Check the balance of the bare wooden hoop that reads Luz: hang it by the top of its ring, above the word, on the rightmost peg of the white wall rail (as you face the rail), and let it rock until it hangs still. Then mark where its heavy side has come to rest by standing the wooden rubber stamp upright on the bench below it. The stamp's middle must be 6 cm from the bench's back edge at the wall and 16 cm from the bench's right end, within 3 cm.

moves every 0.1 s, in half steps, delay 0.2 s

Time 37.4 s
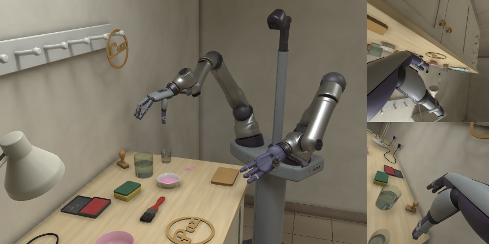C520 R463637650468593481420463454106t516488635i528615637m506616638r482616634 L569651548461470413574434489106t517513636i528385637m506384638r482384634

hold
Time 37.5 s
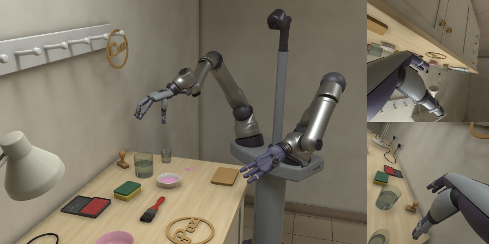C520 R463637650468593481420463454106t516488635i528615637m505616638r482616634 L569651548461470413574434489106t517513636i528385637m506384638r482384634

done
